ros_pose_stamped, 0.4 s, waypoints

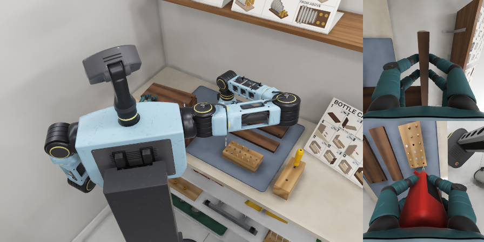R 333 -383 273, -1 -1 -100, -58 82 0, 16, tips 18 -16 129, 19 16 130, -19 18 130, -19 -18 129. L 541 -56 278, 81 -59 4, -4 1 100, 8, tips 19 12 130, 19 -12 130, -19 -11 130, -19 13 130. Base. Camera -658 -131 1291, 71 -3 -71, -12 -99 -8
right_pose: {position: {x: 0.3334, y: -0.3827, z: 0.2727}, orientation: {x: 0.303, y: -0.953, z: 0.004, w: 0.005}}
right_gripper: {position: 0.0163}
right_thumb: {thumb_x: 0.0185, thumb_y: -0.0164, thumb_z: 0.1294}
right_index: {index_x: 0.0186, index_y: 0.0161, index_z: 0.1298}
right_middle: {middle_x: -0.0186, middle_y: 0.0181, middle_z: 0.1296}
right_ring: {ring_x: -0.0186, ring_y: -0.0184, ring_z: 0.1295}
left_pose: {position: {x: 0.5410, y: -0.0555, z: 0.2782}, orientation: {x: 0.620, y: 0.309, z: 0.331, w: 0.640}}
left_gripper: {position: 0.0084}
left_thumb: {thumb_x: 0.0189, thumb_y: 0.0124, thumb_z: 0.1303}
left_index: {index_x: 0.0186, index_y: -0.0122, index_z: 0.1301}
left_middle: {middle_x: -0.0186, middle_y: -0.0112, middle_z: 0.1297}
left_ring: {ring_x: -0.0186, ring_y: 0.0135, ring_z: 0.1299}
base: {forward: 0.0000, left: 0.0000, turn_left: 0.000}

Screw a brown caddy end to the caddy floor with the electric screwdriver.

right_pose: {position: {x: 0.3842, y: -0.3405, z: 0.3458}, orientation: {x: 0.327, y: -0.945, z: 0.003, w: 0.006}}
right_gripper: {position: 0.0011}
right_thumb: {thumb_x: 0.0175, thumb_y: 0.0115, thumb_z: 0.1145}
right_index: {index_x: 0.0226, index_y: -0.0249, index_z: 0.1007}
right_middle: {middle_x: -0.0156, middle_y: -0.0280, middle_z: 0.0906}
right_ring: {ring_x: -0.0156, ring_y: 0.0277, ring_z: 0.0905}
left_pose: {position: {x: 0.5450, y: -0.0559, z: 0.2818}, orientation: {x: 0.615, y: 0.316, z: 0.314, w: 0.651}}
left_gripper: {position: 0.0000}
left_thumb: {thumb_x: 0.0186, thumb_y: -0.0168, thumb_z: 0.1132}
left_index: {index_x: 0.0186, index_y: 0.0317, index_z: 0.0891}
left_middle: {middle_x: -0.0186, middle_y: 0.0291, middle_z: 0.0995}
left_ring: {ring_x: -0.0186, ring_y: -0.0325, ring_z: 0.0869}
base: {forward: 0.0000, left: 0.0001, turn_left: 0.000}
